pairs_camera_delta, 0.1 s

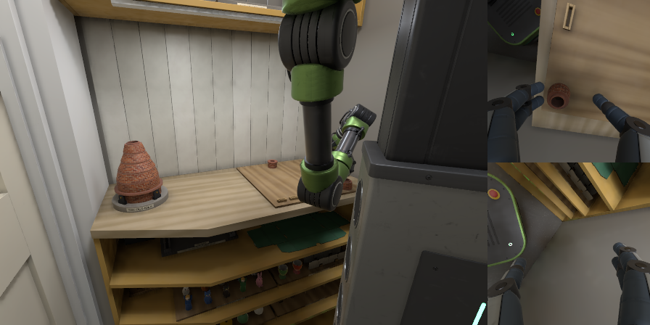R 538 289 714, 10 70 71, 38 -68 62, 126, tips 0 -75 146, 12 74 147, -12 74 147. L 385 29 937, 4 93 36, -49 -30 82, 73, tips 0 45 145, 12 -44 146, -12 -45 146. Base. Camera 1239, 0 -95 -32

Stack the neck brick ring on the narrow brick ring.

R: position x=+0 y=+0 z=+0 index index_x=+0 index_y=+0 index_z=+0 middle middle_x=+0 middle_y=+0 middle_z=+0 | L: position x=+40 y=+8 z=+6 rotation rx=-2.4 ry=+2.3 rz=+2.6 grip=+1 thumb thumb_x=+0 thumb_y=+1 thumb_z=+0 index index_x=+0 index_y=-1 index_z=+0 middle middle_x=+0 middle_y=+0 middle_z=+0 | base forward=+0 left=+0 turn_left=+0.0
